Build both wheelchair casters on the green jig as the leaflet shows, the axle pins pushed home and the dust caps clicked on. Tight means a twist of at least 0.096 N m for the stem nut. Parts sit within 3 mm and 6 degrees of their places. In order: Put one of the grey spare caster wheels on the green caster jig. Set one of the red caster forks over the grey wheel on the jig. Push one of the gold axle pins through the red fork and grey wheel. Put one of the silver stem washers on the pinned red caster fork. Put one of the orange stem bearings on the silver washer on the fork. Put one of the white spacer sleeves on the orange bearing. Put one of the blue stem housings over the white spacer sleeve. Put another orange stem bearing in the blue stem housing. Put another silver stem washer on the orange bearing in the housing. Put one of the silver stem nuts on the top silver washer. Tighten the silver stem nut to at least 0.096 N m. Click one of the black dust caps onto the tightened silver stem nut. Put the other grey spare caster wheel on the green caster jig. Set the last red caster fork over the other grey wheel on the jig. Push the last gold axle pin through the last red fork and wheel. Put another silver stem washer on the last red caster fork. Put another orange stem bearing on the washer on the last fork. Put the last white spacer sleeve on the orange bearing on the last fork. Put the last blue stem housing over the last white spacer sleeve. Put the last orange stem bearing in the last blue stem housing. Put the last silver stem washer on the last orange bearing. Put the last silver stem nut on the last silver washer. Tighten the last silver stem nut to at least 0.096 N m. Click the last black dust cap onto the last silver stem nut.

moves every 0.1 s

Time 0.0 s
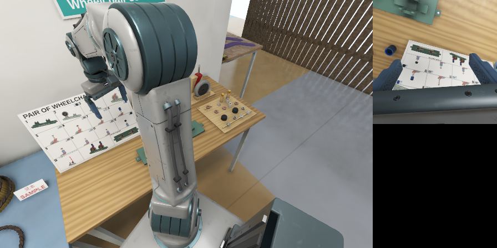C547 R432605366500600500444500417110e489523304 E444548

hold
R500498500
R500492500e500492500
R500483500e500483500
R500476500e500477500
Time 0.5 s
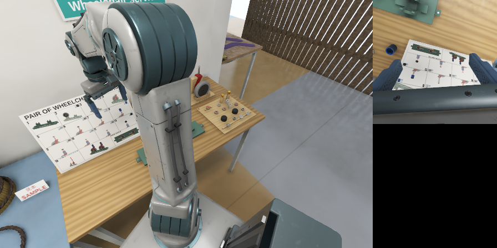C547 R432604366500600500444500417110e489523304 E444548

R500473500e500477499
R500474500e500477499
R500476500e500477499
R500477500e500477500
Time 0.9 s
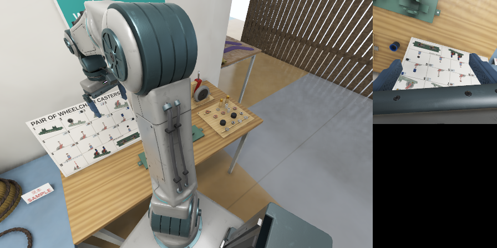C547 R432603367500600500444500417110e489523303 E444548

R500477500e500477500
R500478500e500477500
R500481500e500478501
R500487500e500481502
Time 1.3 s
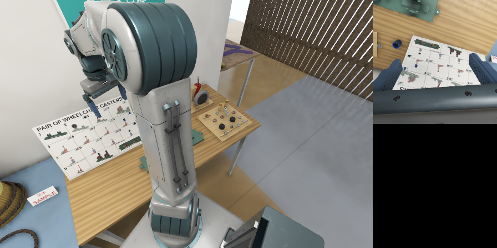C547 R432604366500600500444500417110e489523303 E444548

Re500489502
hold
hold
hold
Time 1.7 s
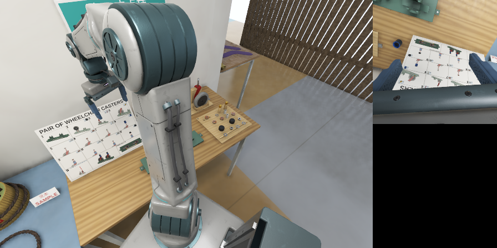C547 R432605366500600500444500417110e489523304 E444548

hold
hold
B499500503
B497500511
B495500522
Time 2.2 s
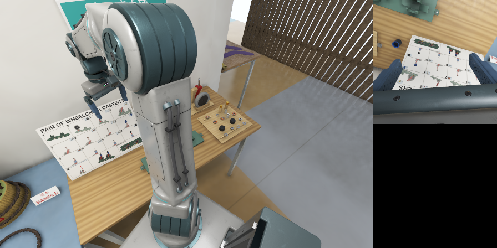C547 R432605366500600500444500417110e489523304 E444548

B492500534
B489500545
R499499499 B487499554
B485499562
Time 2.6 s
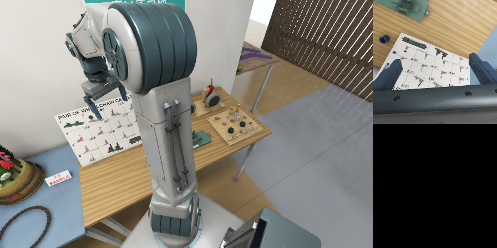C547 R431605366500600500444500417110e489523305 E444548

R499500499 B483499568
B481499574
B480498580
B480498585
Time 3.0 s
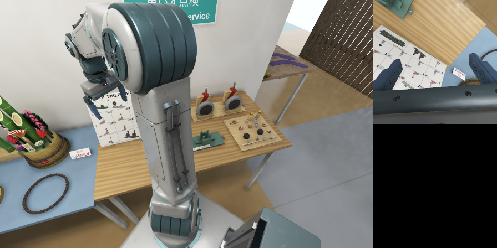C547 R431605366500600500444500417110e489523305 E444548

B479498587
B479498587
B478498586
B479498585
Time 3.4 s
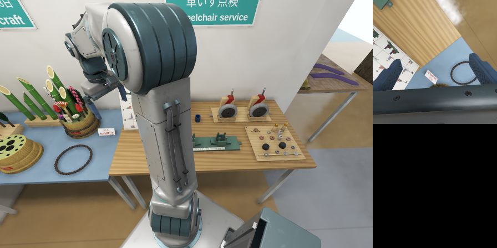C547 R431605366500600500444500417110e489523305 E444548

B480498581
B481498577
B482498570
B484499563
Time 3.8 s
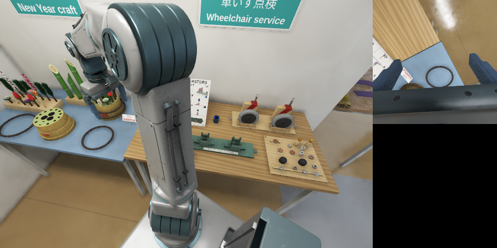C547 R431605366500600500444500417110e489523305 E444548

B487499554
R500500501 B489499546
B491499538
B493499528
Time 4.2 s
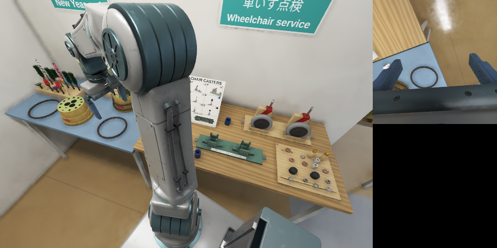C547 R431605366500600500444500417110e489523304 E444548

R501500501 B496499516
B497499506
B494499501
B487499500
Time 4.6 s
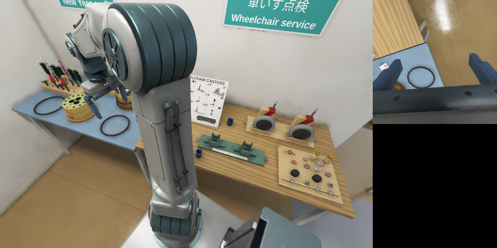C547 R432605366501600500444500417110e489523304 E444548

B477499499
B467500497
B458500494
B451500494
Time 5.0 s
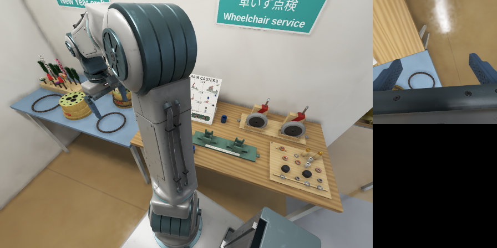C547 R432605366501600500444500417110e487523305 E444548

B445500495
B439500495
B433501495
B429501495
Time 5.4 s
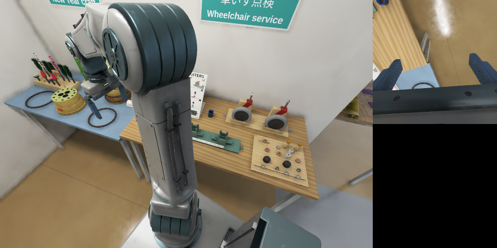C547 R432605366501600500444500417110e486523306 E444548

B426501495
B425501497
B424501497
B425501498
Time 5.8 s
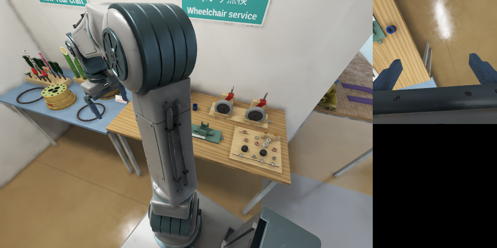C547 R432605366500600500444500417110e486523306 E444548

B427501499
B430501499
B434501499
B439500500
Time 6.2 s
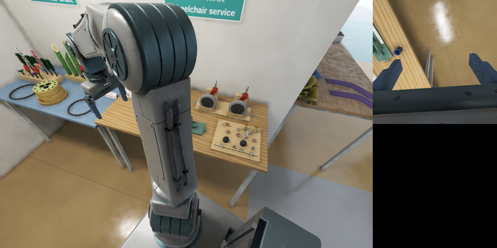C547 R432605366500600500444500417110e486523306 E444548

B446500501
B453500501
B460500499
B468500499
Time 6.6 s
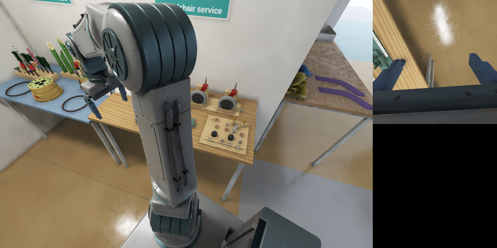C547 R432605366500600500444500417110e487523305 E444548

B477500500
B487500500
B496500499
B503500495
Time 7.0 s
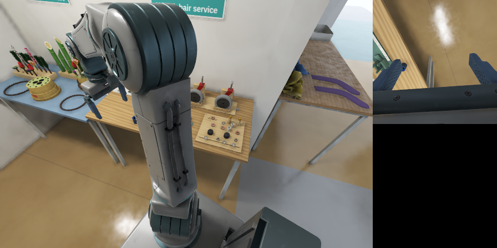C547 R432605366500600500444500417110e489523304 E444548

B506500487
B509500477
R501500501 B512500468
R501500501 B516500460
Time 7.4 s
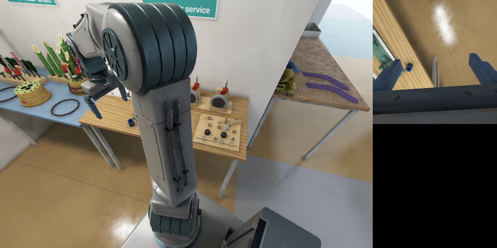C547 R432605367500600500444500417110e489523303 E444548

B519499453
B522499445
B525499439
R501500501 B528499434
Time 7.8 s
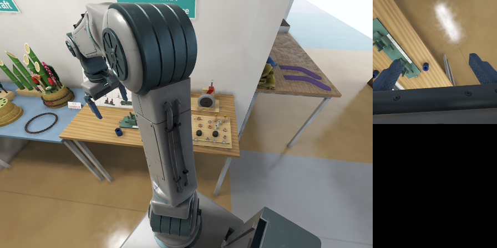C547 R432605367500600500444500417110e489523303 E444548

B530498427
B531498421
B533498417
B535497416
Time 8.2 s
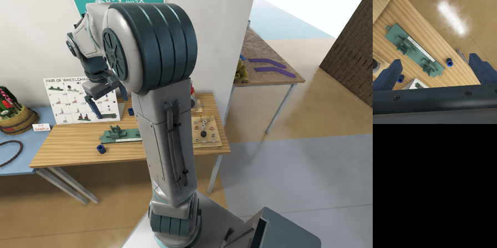C547 R432605367500600500444500417110e489523303 E444548

B536497412
B536497409
B536497410
B537497409
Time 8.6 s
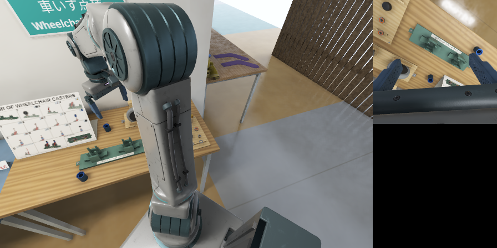C547 R432605367500600500444500417110e489523303 E444548

B537497411
B536497412
B535497415
B533497418
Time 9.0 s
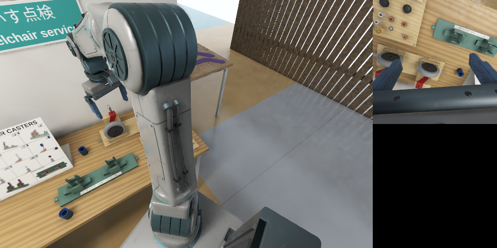C547 R432605367500600500444500417110e489523303 E444548

B532497423
B530497428
B528498434
B525498441
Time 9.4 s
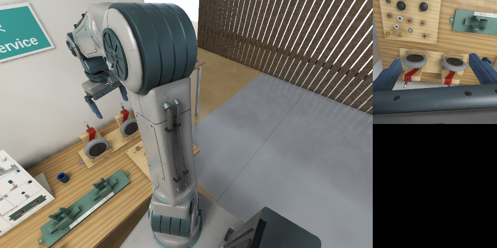C547 R432605367500600500444500417110e490523303 E444548

B522498447
B519498452
R500500500 B516498460
B513499469
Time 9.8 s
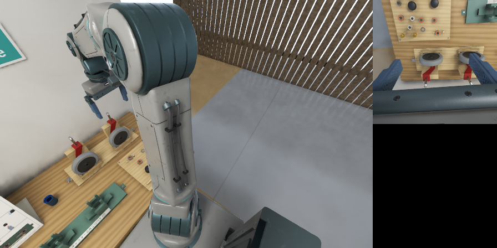C547 R432605367500600500444500417110e489523303 E444548

B510499477
R500500499 B506499485
R499500499
hold
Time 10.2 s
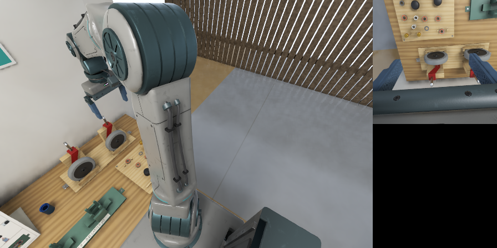C547 R432605367500600500444500417110e489523304 E444548

R500499499
hold
hold
B500500500 E501500
E515501
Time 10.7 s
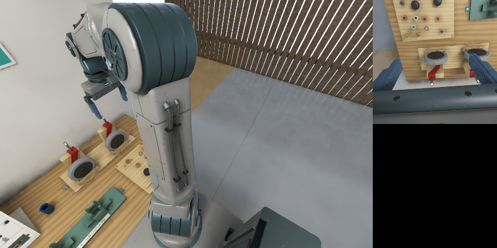C547 R432605367500600500444500417110e489523304 E444548

E542503
E577505
E611507
E635508
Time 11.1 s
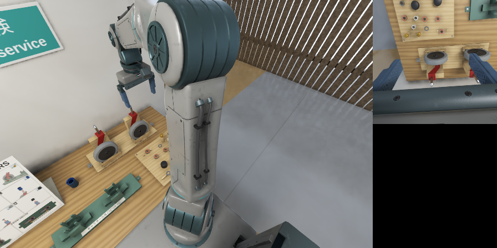C548 R466605379500600500426500433110e507523305 E458548

E645509
E639508
E618507
E585505
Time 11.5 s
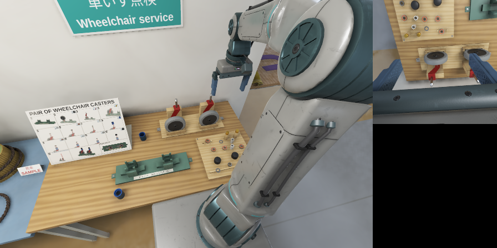C550 R552604374500600499401500484110e545522290 E490550

hold
hold
hold
hold
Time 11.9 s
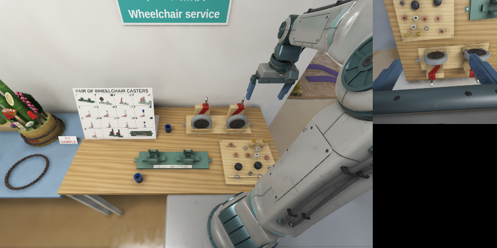C551 R575604364500600499400500501110e555522282 E500551

hold
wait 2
R496504503500496500500
R490510507500491500500
R480521515500483500500
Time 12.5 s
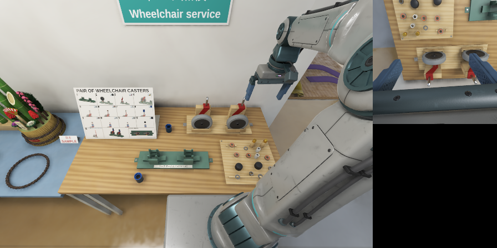C551 R573606365500600499400500495110e556523283 E500551

R471529521500475500500
R464536527500469500500
R461540529500465500460
R459542530500464500460
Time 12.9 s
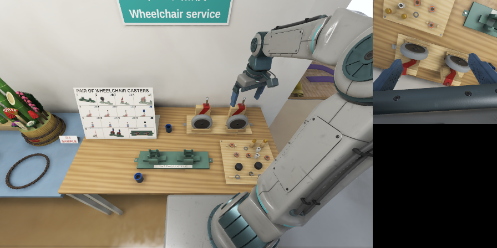C551 R560619375500600499410500457092e564528294 E500551

R458542530501464500464
R458542530501464501500e517530548
R459542530501464501500e513534550
R460542531500464500500e506537551
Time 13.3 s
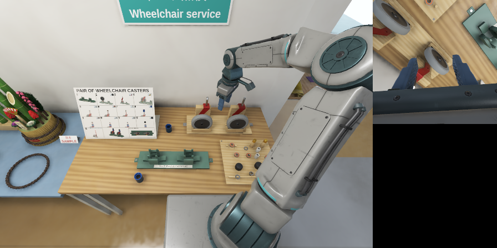C551 R544637387500600499443499418056e571539314 E500551

R460541530501464500500e499538550
R461539527501466500500
R467534524501471500500
R476525518501479500500
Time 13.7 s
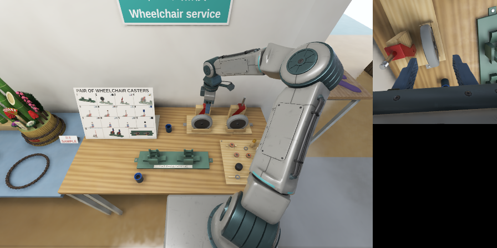C551 R528652399500600499486499401056e569554332 E500551

R485515512500486500500
R494506505
hold
R500500500501500500500
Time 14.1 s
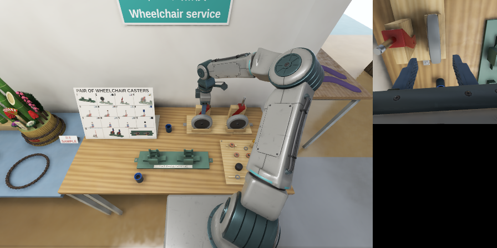C551 R524657402500600499499499400056e568559337 E500551

hold
hold
R501507500
R502516500
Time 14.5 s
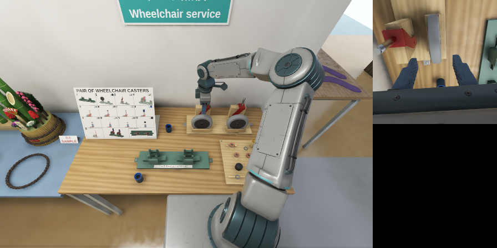C551 R524657402500600500499500400056e568559337 E500551

R502527499
R502533500
R501532500
R500527500e502516510
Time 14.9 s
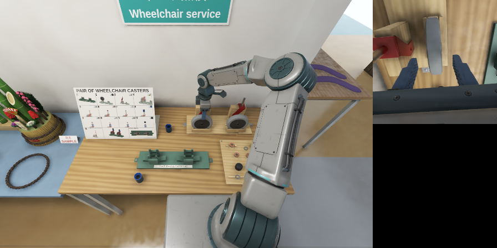C551 R525669402500600500499500400056e568564341 E500551

R500519500e503512507
R501513499e502509505
R500506500e499503502
hold
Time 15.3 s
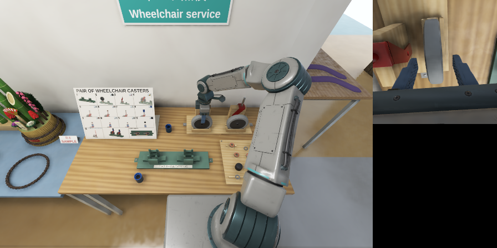C551 R525675402501600500499500400056e568568343 E500551

R500500500
R501500500500500500460
R501500500500500500460
R500500500500500500460
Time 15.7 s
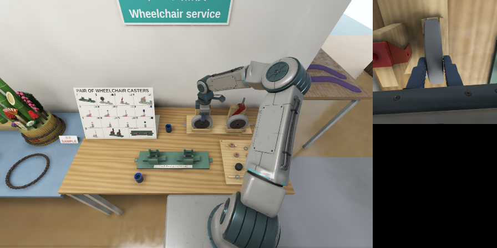C551 R525675402501600500499500400025e568568343 E500551

R500500500500500500490
R500500500500500500490
R500500500500500500490
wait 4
R500493500
R499484500
R497468498
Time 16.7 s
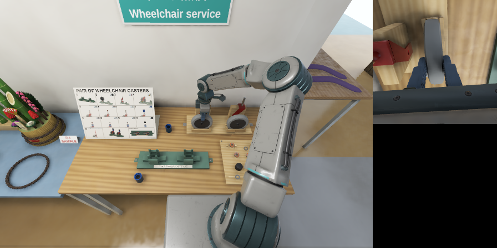C551 R525673402500600500499500400026e568567342 E500551

R492458493
R477462481
R461474468
R450485460e479479490
